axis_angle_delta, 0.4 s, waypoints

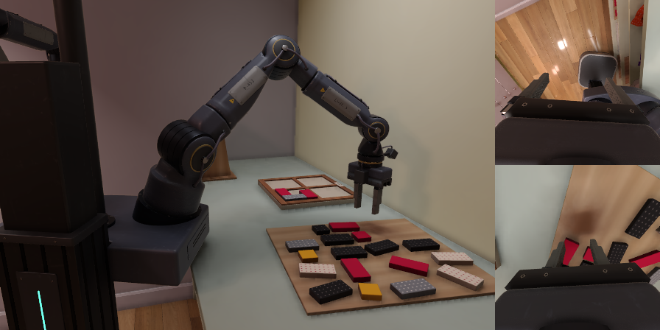R 243 -659 77, 0 0 -100, -73 -68 0, 48. L 341 286 314, 0 0 -100, 0 -100 0, 110. Base. Camera -722 -454 436, 96 13 -25, 14 -99 -1

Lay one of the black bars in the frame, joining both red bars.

right position: -9.7 -10.3 -1.6; rotation: -0.01 0.00 -1.00 27.1
left position: 0.0 -0.1 0.0; rotation: -0.04 -1.00 0.05 0.1
base: 0.0 0.0 0.0
